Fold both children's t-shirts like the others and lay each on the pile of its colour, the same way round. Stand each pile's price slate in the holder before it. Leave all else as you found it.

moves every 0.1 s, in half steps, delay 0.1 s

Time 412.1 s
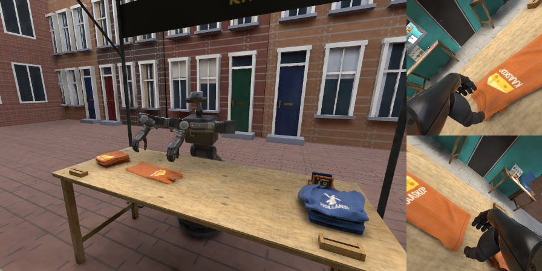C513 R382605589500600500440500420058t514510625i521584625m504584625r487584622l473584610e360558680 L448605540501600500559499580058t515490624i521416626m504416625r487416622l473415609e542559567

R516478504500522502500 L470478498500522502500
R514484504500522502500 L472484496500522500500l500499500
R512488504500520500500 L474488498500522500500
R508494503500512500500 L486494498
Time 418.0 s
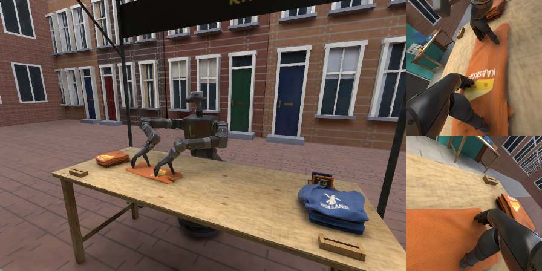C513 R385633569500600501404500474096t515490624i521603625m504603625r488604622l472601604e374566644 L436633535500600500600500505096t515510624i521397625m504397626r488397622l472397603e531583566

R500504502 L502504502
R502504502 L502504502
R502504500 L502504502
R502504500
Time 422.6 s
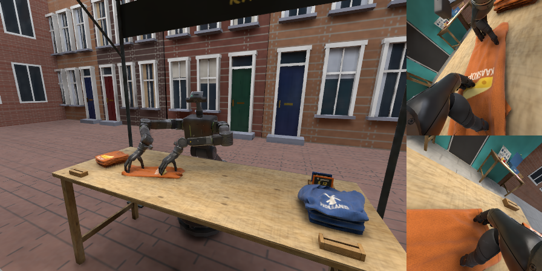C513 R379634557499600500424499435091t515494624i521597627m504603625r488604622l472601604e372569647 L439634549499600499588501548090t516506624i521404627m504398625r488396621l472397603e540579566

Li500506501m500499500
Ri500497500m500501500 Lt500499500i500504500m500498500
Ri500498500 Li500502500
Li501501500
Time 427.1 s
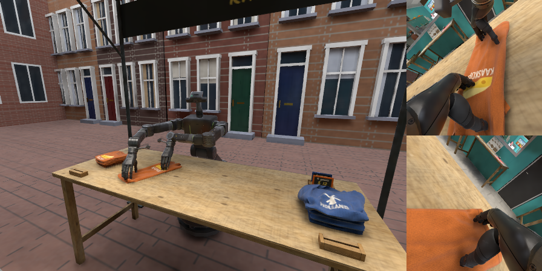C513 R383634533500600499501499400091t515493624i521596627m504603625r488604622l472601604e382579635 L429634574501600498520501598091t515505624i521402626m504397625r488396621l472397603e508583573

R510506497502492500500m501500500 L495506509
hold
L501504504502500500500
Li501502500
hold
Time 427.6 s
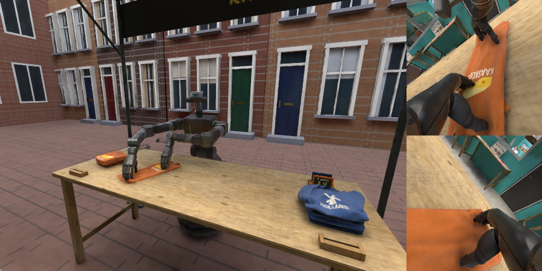C513 R384634532500600499504499400092t515493623i521597626m504603625r488604622l472601604e383580635 L428634575501600498517502599091t515505624i521402626m504397625r488396621l472397603e506583573

R504504503t501501500 Lt502500500m500502501
Ri500499500m501500501
hold
Rt500501501i500498501 Li500503501
Rt500501500i500497501 Li500504501
Ri500498500 Lm500503500
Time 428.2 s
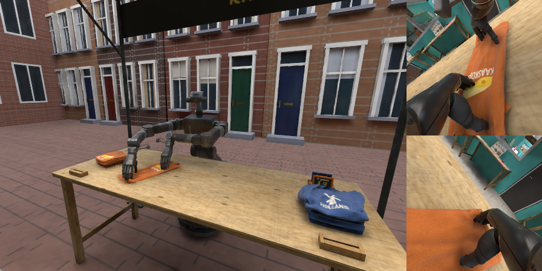C513 R384634532500600499504499400091t516494624i521596627m504603626r488604622l472601604e383580635 L428634575501600498517502599091t516505624i521402626m504396626r488396621l472397603e506583573

Li500504501
Rt500502500i501499500m500499500r500499500l500501500 L502504502t500499501i500505502m499504500r500501500l500502501
R504496503 L502496502t500499500l500501501
R504486503t499502501i500498501m500498499r500498500l500499500 L502486502t500498501i500505501m500505500r500502500l500502501
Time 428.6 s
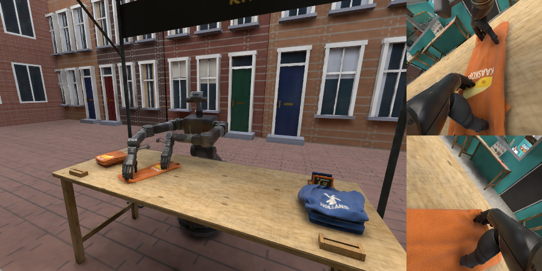C513 R384634532500600499504499400089t516495623i521596626m504603626r488604622l472602604e383580635 L428634575501600498517502599090t516505624i521403627m504398625r488397621l472398604e506583573

R504476503i500498501 L502476502i500503501l500501501
R504468503t499500502m500497500r500497500l500498501 L502468502t499500501i500502500r500502500l500502501
R504464503t500499500i500503499l500497502 L504466503t499502500i500497499m500499500
R503466505500502498500t500501500i500504498m500497500l500498501 L504468501500502500500t499500500i500494498m500501500r500503500l500499500
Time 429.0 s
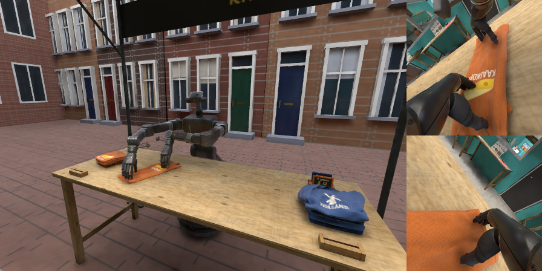C513 R384630533500600500504500400087t515495625i521594627m504600625r488601622l472600604e382577635 L428629575501600499517501599084t516504625i521408628m504402625r488399621l472400605e506581573

R503468510499508496500t500503500i500505499m500499500r499498500 L501468492502512502500t500498500i500492498r499505500l500503502
R501468520499516494500t500510501i500499500m500497500r499496500l500498501 L500470484503524505500t500492501i500498500m500503500r499506500l500505502
R499468538499522492500t500501500i500497499m500497500 L500470472503532505500t500498500i500502499m500502500r500502500l500502501e541482483
R498468554501524490500t500504501i500498500m500498500r500496500l499500500 L498470459503534505500t500496500i500503500r500502500l500502501e545484484
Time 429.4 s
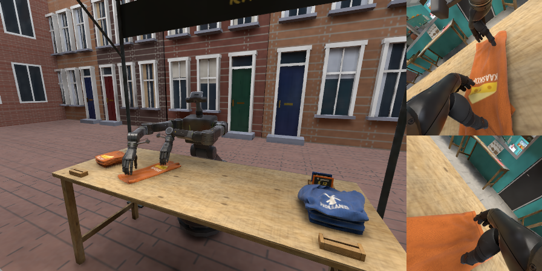C513 R384623536504600499494499400079t515502625i521596626m504597625r487597622l472596607e378574640 L428623572499600501531499595082t515500625i521403626m504404625r487405621l472404606e512577571

R497470564500524488500t500498499i500503499m500498500 L495472447503534506500t500502499i500498499m500502500e547490484
R499476566500524488500t500501499i500497499m500496500r500496500l500497501 L494478439503536506500t500498499i500502499m500504500r500504500e542498486
R500484559499524490500i500497499l500499501e466482552 L494484439503536506500r500503500l500502501
R502488547499524490500t500503500i500496500m500495500r500496500l500497501 L492490442505534507500t500496500i500504500m500504500r500504500l500503501
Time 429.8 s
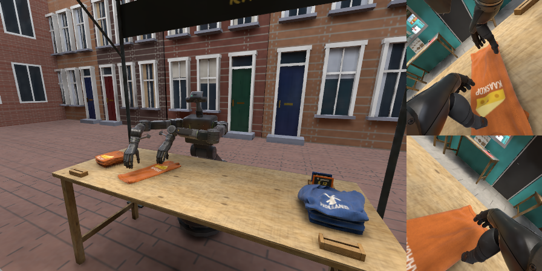C513 R383618549512599497477499403077t515501624i521593625m504593625r487593622l472594607e369569652 L426618561496600504554499584077t515499624i521406625m504408625r487408621l472405607e520576568

R503492537499522492500t500503500i500498500m500499500 L489496446503530508500m500501500
R506496529497518494500t500510501i500494501m500497500r500497500l500497501 L483496449503524508500t500491501i500505501m500502500r500503500l500503501
R509498523497516494500t500503500i500495500m500497500 L478498453503522506500t499497500i500502500m500502500
R511498520497514494500t500505500r500497500l500501500 L472498456503522506500t500498500i500504500m500504500r500503500l500503501
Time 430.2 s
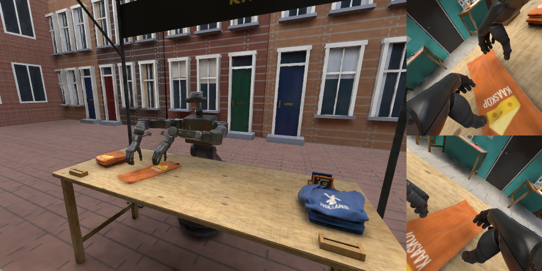C513 R384617555516598492463499407066t515508625i521589626m504589625r487589622l473588609e365568659 L422618550493599508569499573068t515492625i521409626m504410625r487411621l472409608e522578568

R514498518497514495500t500499500l500501500 L470500455501522506500i500503500
R514498514494514497500t500502500i500498500m500499500r500497500l500500499 L469500459501520506500t500499500i500504500m500504500r500503500l500503501
R513498510497512495500t500509499i500494500m500496500l500499500 L469500463501518506500i500504500
R513498508497510495500t500499500i500499500m499500500r500498500l500499500 L470498466501516504500t500495500i500501500m500501500r500502500l500502500
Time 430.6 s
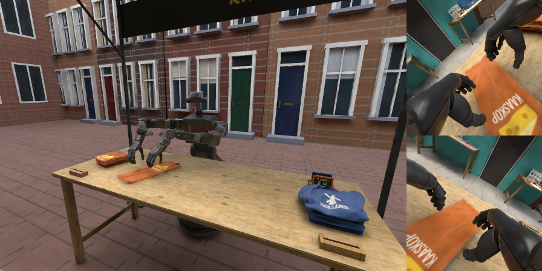C513 R386617558518598488455497411063t515509625i521587625m504588625r487587622l473587610e364569662 L416618542491599510578500563065t515493625i521413626m504414625r487414621l472412609e516580570

R513498506496510497500t500505500i500496500m500497500l499501499 L472498470501514504500t500499500i500501500m500501500
R511498506498508498500t500496500i500501500r500499500 L477498475501512504500t500496500i500502500m500502500
R508498503 L488498486t500489499i500507499m500505499
R506496501500502500500i500501500 Lt500499500i500499500m500501500
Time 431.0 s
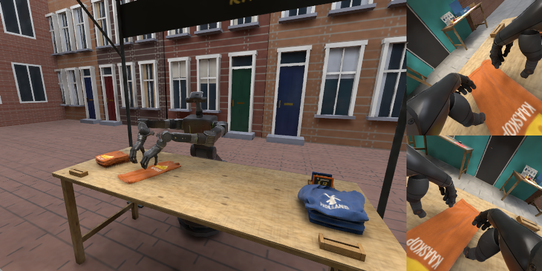C513 R388618558520597485450497414057t515512625i521583625m504585625r487585622l473584611e364569662 L410618536490599513583501555059t515489625i521415626m504416625r487415621l472413609e508581572

Lt500504500i500499500m500499500
hold
hold
R502506500500502500500 L502506500500498502500t500501500
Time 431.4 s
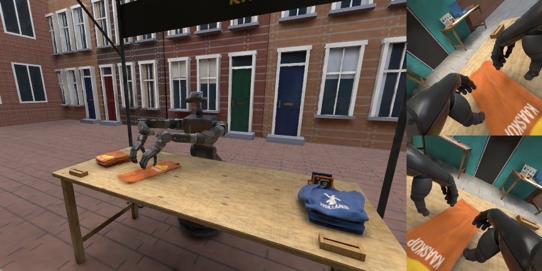C513 R388617558519597485449497414060t515509624i521584625m504584625r487585622l473583611e364569662 L410618536490599513583502555060t515490624i521415625m504416625r487415621l472413609e508581572

R502516498498504500500 L500514500501498504500e500504502
R503524496498506500500 L500522498503498505500e500510502
R503526496498508500500 L502524498503496505500
R503532496498510500500 L502530498505494505500
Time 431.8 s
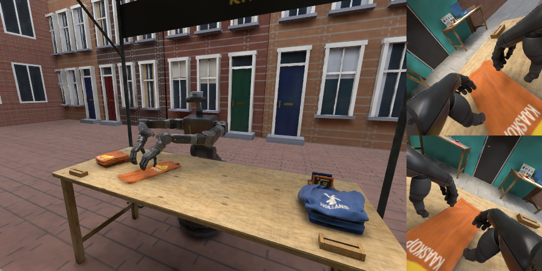C513 R388622558519597484446496416060t515509624i521584625m504584625r487585622l473583611e364571661 L409622536487598514582503557060t515491624i521416625m504416625r487415621l472413609e509583572

R503530494498510500500 L500528498505494507500
R503530496498510500500e506510489 L500528498505496507500
R503528496498508500500 L502528498503496506500
R503522496498508500500 L500522498503496505500
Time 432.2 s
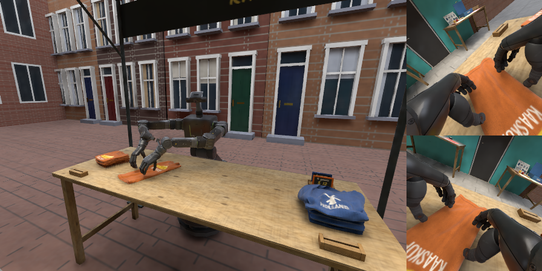C513 R388628557519596481441496420060t515509624i521584625m504584625r487585622l473583611e365573659 L409628535482597517580504559060t515491624i521416625m504416625r487415621l472413609e510587573

R502520498 L502520500
R502510498500504500500 L500508502502498502500
hold
hold
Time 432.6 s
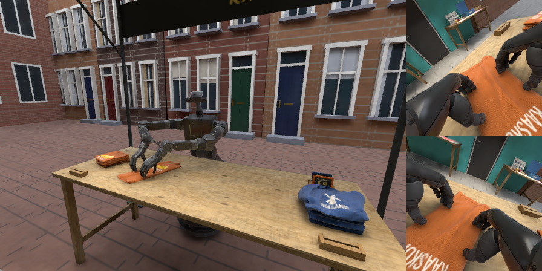C513 R388631556518596480438496422060t515509624i521584625m504584625r487585622l473583611e366575658 L408631535480596518579505561060t515491624i521416625m504416625r487415621l472413609e509589573

hold
L504498501
hold
hold
L504496501
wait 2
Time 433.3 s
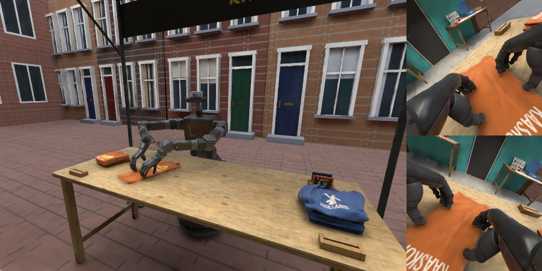C513 R388631556518596480438496422060t515509624i521584625m504584625r487585622l473583611e366575658 L409631535480596518579505561060t515491624i521416625m504416625r487415621l472413609e510589573

hold
R502498502 L504498503
R502502500 L502504502
R502508500 L502508502
R504512499 L502510502
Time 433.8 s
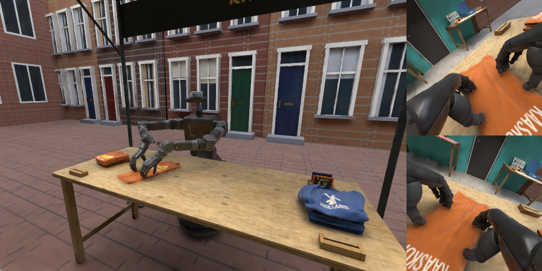C513 R388633556518596480438496422060t515509624i521584625m504584625r487585622l473583611e366575658 L409633535480596518579505561060t515491624i521416625m504416625r487415621l472413609e509589573

R504512501 L502510502
R504510501
R504510501 L502504502
hold
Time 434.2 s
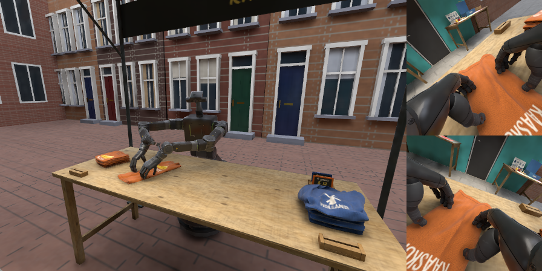C513 R388634555518596480438495422060t515509624i521584625m504584625r487585622l473583611e366577658 L409634535480596518579505561060t515491624i521416625m504416625r487415621l472413609e509590573

hold
R502506500 L502504500
Rm499501501
L502504502
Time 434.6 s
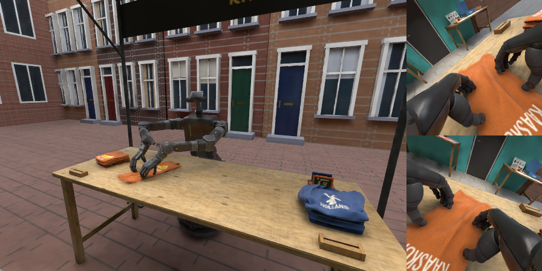C513 R388634555518596480438495422060t515509624i521584625m504584625r487585622l473583611e366577658 L409634535480596518579505561060t515491624i521416625m504416625r487415621l472413609e509590574

Rt499501500
R504506503
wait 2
Rm500501501
hold
Rt500502500m501500500r500495500l499502498 Lr500505500l500504500
Rt501510500i500495500m500498500r500494500l499497498 Lt500491500i500504500m500502500r500506500l500506500
R502504502t501519498i500490499m500495499 Lt501482498i500509499m500505499
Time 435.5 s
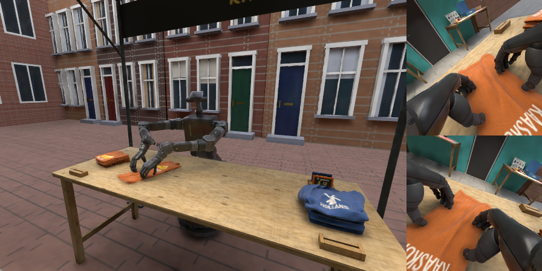C513 R388634555518596480438495422058t515510624i521583625m504584625r487581622l473583610e366577658 L409634535480596518579505561059t515490624i521416625m504416625r487419621l472417609e509590574

Rt501525496i500487499m500493499r500497500 Lt502475496i500512499m500507499
Rt501522496i500488499m500491499r500495500l500496500 Lt501478496i500512499m500509499r500504500l500504500
R504504503t501514497i500491499m500490500r500493500l500493500 Lt500485497i500510499m500509500r500507500l500506500
R504504503t500503500m500491500r500492500l500492500 L504502501t500496500m500508500r500509500l500508500
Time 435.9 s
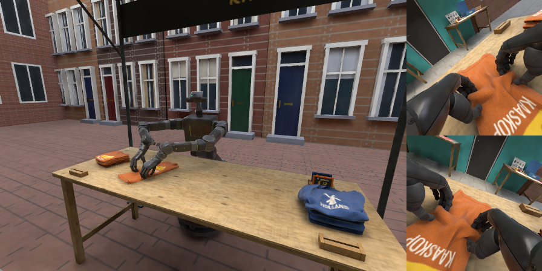C513 R388634555518596480438495422021t517536621i521568624m504576624r487575622l472577609e366577658 L408634535480596518579505561022t517465621i521430624m504424624r488424621l472422609e509590574

Rt499497502i500498500r500492500l500492500 L504504503t499502502i500503500m500506501r500509500l500508500
Rt499494503i500500501m500496501r500494500l500494500 Lt499506502r500507500l500507500
R504506503t499494502i500501501r500495500 Lt499505502i500500501m500503501r500505500l500505500
Rt499495501m500498501r500496500l500497500 Lt499504501r500504500l501504500
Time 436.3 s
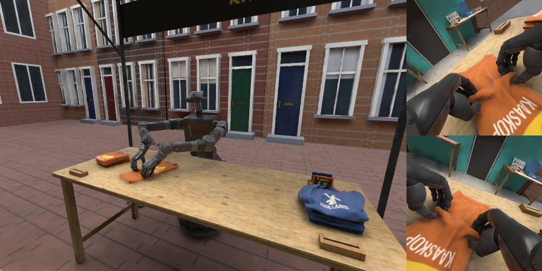C513 R388634555518596479438495422022t516532623i521567625m504571624r487567621l472569609e366577658 L408634535480596518579506561021t516468623i521433624m504430625r488433621l472431609e509591574

Rm500497501r500497500l500497500 L504506503t500504501
Rm500498501r500499500l500498500 Lt500504501i500499500r500501500l500501500
Rt500495501i500503500m499501501r500503500l500503500 Lt500506501i500497500m500499500r500496500l500496500
Rt499492501i500505500m499504500r500508500l500508500 Lt499509501i500495500m500497500r500492500l500492500
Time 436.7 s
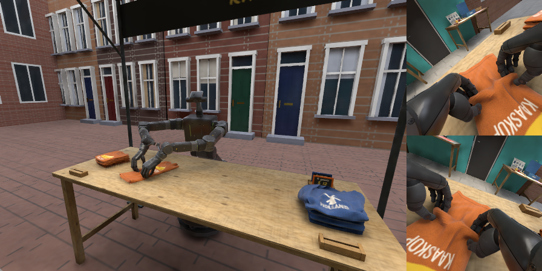C513 R388634555518596479438495422024t516529623i521568625m504569625r487565621l472567609e366577658 L408634535480596518579506561024t516470623i521432625m504431625r488435621l472433609e509591574

Rt499491501i500505500r500508500l500509500 Lt499509501i500495501m500496501r500492500l500492500
Rt499492501m500504501r500507500 Lt499509501
Rt499492501m500504502r500505500 Lt499508501i500498500m499496501
Rt499493501r500504500 Lt499508501m499496501l500499500
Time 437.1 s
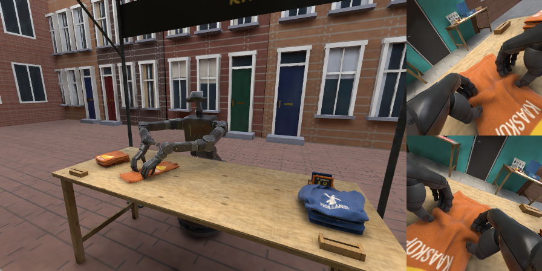C513 R388634555518596479438495422034t516523624i521573625m504571624r487574621l472576609e366577658 L408634535480596518579505561034t516476624i521427626m504429625r488427621l472425609e509591574

Rt499493501m500504502 L504508501t498508501
Rt499501500i500497500m500498501r500496500l501496500 Lt499501500i500501500m500499501r500505500l500505500
Rt500508499m500499500r500493500l501495500 L506506501t500491498i500505499m500502500
Rt501517496i500493499m500497499 Lt501482496i500509498m500504499
R504506503t502523494i500490498m500495499r500495500l500497500 L504506501t501477494i500511498m500506499r500502500
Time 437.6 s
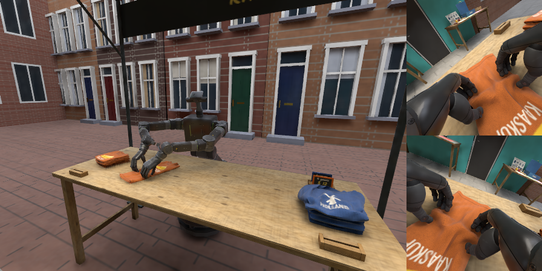C513 R388634555518596480438495422027t516528623i521569625m504571624r487570621l473571609e366577657 L408634535480596518579505561026t516471623i521432624m504429624r488431621l472430609e509591574

Rt501518494m500495499l500497500 Li500508498r500502500l500502500
Rt501512497i500493499m500494500r500496500l500496500 Lt500490497i500507499m500505500r500503500l500503500
Ri500495499m500495500r500496500l500496500 L506506503t500494499i500506499m500505500r500504500l500504500
R504506503t500506499i500495499m500495500r500496500l500497500 Ll500504500
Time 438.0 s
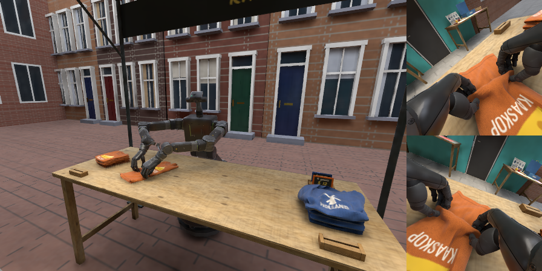C513 R388634555518596480438495422006t517543619i521563624m504566623r487566621l473568609e366577658 L408634535480596518579505561007t517457619i521438623m504433624r488434621l472432609e509591574

Rt500507498i500493499m500495500r500496500l500496500 Lt500493498i500506499m500505500r500504500l500504500
Ri499493498 Lt500492497i499507498r500504500l500503500
Rt500508497i499492498m500495500r500497500l500497500 Li499508498m500505499l500503500
Rt500509496i499492497m500495499r500497500l500498500 Lt500491497r500503500
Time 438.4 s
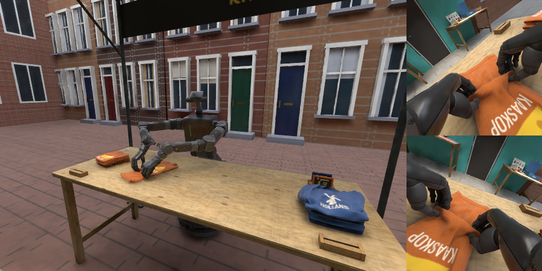C513 R388634555518596479438495422004t517543620i520562624m505562624r487561621l473563609e366577657 L408634535480596518579506561004t517457620i520439624m504437624r488439621l472437609e509591574

Rl500498500 Li500509498m500504499l500502500
hold
Ri500491498 Lt500490496i500510497m500504499r500502500l500502500
Lm500505500
Rt500510496m500496499
Ri500491497m500495499r500498500l500499500 Lt501489496i500510497
Lm500505499r500501500l501501500
Rt500511496 Li500511497
R505496507i500491497 L506498503t500488495r500502500l500501500
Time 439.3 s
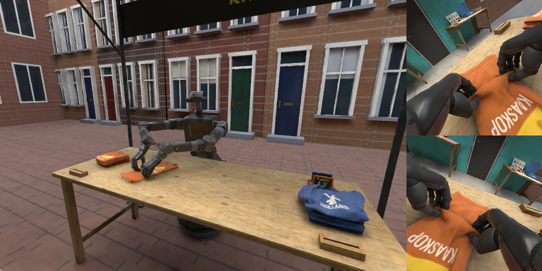C513 R388634555518596479438495422003t517543621i521561625m504561624r487558621l472560609e366577657 L408634535480596518579506561003t517457621i521439625m504439624r488442621l473441609e509591574

R507486509 L509486505502502498500l500501500
R509474511i500490497m500495499l500499500 L513476510t500487495i499511496m501505498l500501500
R510464514500500498500r500499500 L514464512r500501500l500501500
R516462518t500512495 L518460517i499511496m500505498l500501500
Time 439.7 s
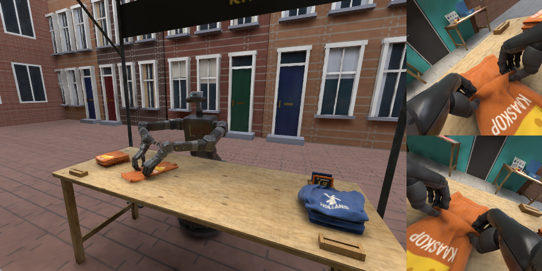C513 R390630557519596480438496422003t517543621i521561625m504561625r487558621l472560609e365575659 L410631536481596519580504560002t517457622i521440625m504440625r488444621l472442609e512589572

R519462521i499490497m500495498l500499500 L524460519t500486494i499512496l500501500
R525462524r500499500 L525464524m500506498
R529462524 L529464524r500501500
R531462526t500513495i500489496m500494498 L531460526
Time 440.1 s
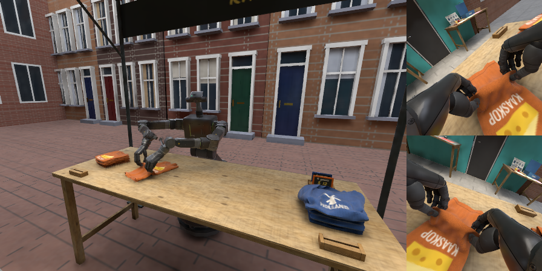C513 R393624561519596480438496422003t517543621i521561625m504560625r487557621l472559609e364572662 L414624540480596518580505560002t517457622i521440625m504440625r488444621l472443609e519587570

R532460529 L532458531l500501500
R532460529e499476506 L530460530
R530460528t500514494r500499500l500499500 L530462528502500498500
R529460526 L529460526e525478491
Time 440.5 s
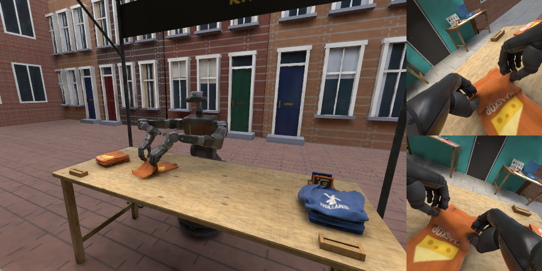C513 R400615567519596480438496422003t517543622i522561625m504560625r487556621l472558609e363568664 L420615546481596519579504561002t517457622i521440625m504441625r488445621l472444609e526584567

R529460524 L527460526e525476493
R527460524 L527462524
R525462524 L525462522
R523468521 L523468521
